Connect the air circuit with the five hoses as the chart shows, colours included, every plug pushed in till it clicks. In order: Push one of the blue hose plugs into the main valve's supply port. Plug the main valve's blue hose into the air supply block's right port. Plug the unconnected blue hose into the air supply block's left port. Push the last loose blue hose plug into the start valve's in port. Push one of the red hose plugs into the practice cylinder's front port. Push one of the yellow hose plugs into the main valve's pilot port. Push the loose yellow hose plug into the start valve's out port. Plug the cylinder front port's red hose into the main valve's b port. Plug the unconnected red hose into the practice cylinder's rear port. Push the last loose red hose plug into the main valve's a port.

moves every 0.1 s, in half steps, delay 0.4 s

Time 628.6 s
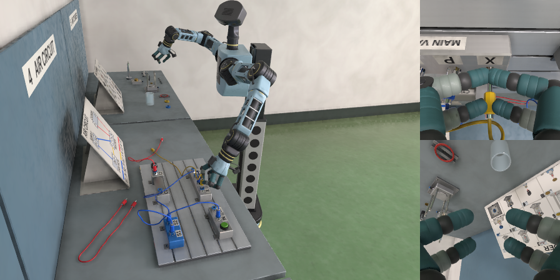C526 R422616761457587524451500413029t519477609i519523609m481523609r481477609e497584803 L501672498448584484529499404000t519503610i519494610m481490607r481510607e556579562

hold
hold
L500508500
L497518500t500488489i500519482m500514488r500486489
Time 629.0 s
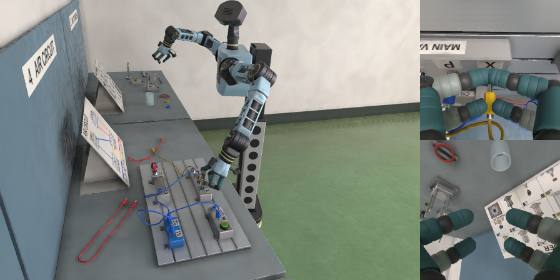C526 R422616761457587524451500413029t519477609i519523609m481523609r481477609e497584803 L501674498448584484529499404000t519503610i519494610m481490607r481510607e556580562

L497526500m500515488r500486488
L497528500
L494530500i500519481
L493532498
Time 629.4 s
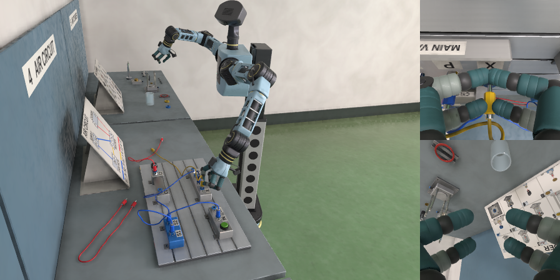C526 R422616762457587524451500413029t519477609i519523609m481523609r481477609e497584803 L501674498447584484529499404000t519503610i519494610m481490607r481510607e555581561

L493526498i500519482
L496524498
L496516498
L499506498502502499500
